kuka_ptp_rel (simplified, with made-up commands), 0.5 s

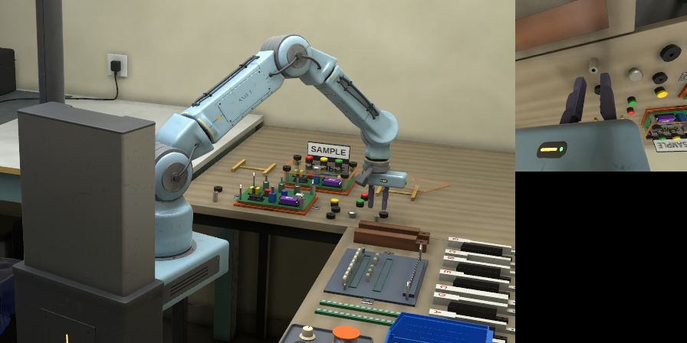R joints 18 53 -16 82 2 56 -68, 597 -274 61, 0 0 -100, -24 97 0, 23. Torso joints 576. Base. Camera -1338 -1069 775, 82 49 -30, 52 -85 4

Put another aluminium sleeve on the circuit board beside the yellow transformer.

PTP_REL {A1 0.51, A2 0.60, A3 0.30, A4 0.42, A5 0.70, A6 -1.65, A7 -0.06}
